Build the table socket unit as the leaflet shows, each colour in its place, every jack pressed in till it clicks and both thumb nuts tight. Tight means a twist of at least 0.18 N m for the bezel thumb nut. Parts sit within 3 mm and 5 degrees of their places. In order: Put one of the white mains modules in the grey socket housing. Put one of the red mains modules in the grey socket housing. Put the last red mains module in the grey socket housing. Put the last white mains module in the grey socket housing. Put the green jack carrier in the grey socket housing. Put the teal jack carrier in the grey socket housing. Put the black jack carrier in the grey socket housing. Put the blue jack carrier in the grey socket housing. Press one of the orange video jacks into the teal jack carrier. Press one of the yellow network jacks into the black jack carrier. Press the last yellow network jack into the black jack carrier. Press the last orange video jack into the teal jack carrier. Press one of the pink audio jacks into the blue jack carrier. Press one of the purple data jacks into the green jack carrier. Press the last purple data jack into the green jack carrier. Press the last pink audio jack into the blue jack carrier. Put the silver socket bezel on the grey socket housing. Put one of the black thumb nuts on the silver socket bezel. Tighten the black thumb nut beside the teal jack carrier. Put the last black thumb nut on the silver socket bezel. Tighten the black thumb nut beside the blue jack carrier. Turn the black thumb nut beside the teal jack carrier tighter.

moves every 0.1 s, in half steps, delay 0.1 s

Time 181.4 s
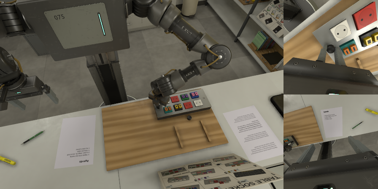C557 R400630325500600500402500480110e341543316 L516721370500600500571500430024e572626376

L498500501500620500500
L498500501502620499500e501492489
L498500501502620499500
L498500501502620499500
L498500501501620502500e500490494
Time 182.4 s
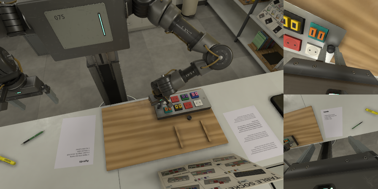C557 R400630325500600500402500480110e341543316 L516721369500600500401500485024e572623373

L498500501500618500500
L498500501500620500500
L498500501500620500500
L498500501500620500500e496492489
L498500501500620500500
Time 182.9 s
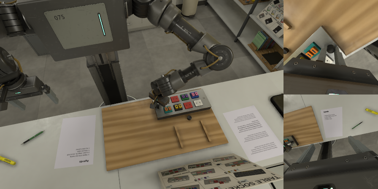C557 R400630325500600500402500480110e341543316 L516721370500600500433500574024e571622371

L498500501500620500500
L498500501500622500500
L498500501500620500500e496490489
L498500501500620500500
L498500501500612500500
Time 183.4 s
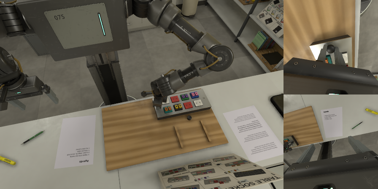C557 R400629325500600500402500480110e341543316 L516721370500600500546500589024e570619368

L498500501500570500500
L498500501500526500500
hold
hold
L498500501500500500514
L498500501500500500506
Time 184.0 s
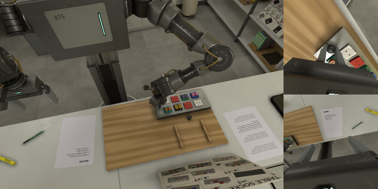C557 R400630325500600500402500480110e341543316 L516721370500600500571500570024e570619367

hold
hold
L502500499502490499500
L502500499500450500500
L500500500500406500500e501504504
